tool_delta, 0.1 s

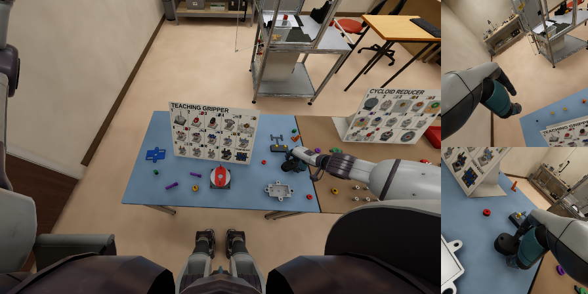R 378 721 311, -1 100 2, -37 -2 93, 30, tips 21 23 153, 22 92 155, 9 54 93. L -182 97 564, 0 100 0, 0 0 -100, 12, tips 22 -35 154, 23 -81 155, 9 -54 93. Base. Head 0 60. Camera 748, 0 87 50, 100 0 0

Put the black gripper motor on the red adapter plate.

R500500500500500500494t500502500i501493500m500500500 L500500500500500500499t500500500i500499500m500500500 B500500500
